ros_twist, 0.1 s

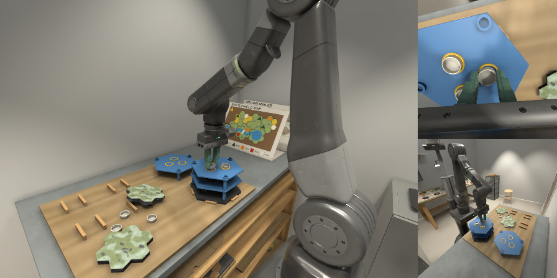R 473 -57 139, 0 1 -100, 1 100 1, 27. Base. Camera -3 402 458, 70 -64 -32, -67 -75 5

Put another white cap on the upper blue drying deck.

twist: {linear: {x: 0.000, y: 0.000, z: 0.000}, angular: {x: 0.00, y: 0.00, z: 0.00}}
gripper: {position: 0.025}
cmd_vel: {linear: {x: 0.000, y: 0.000}, angular: {z: 0.00}}
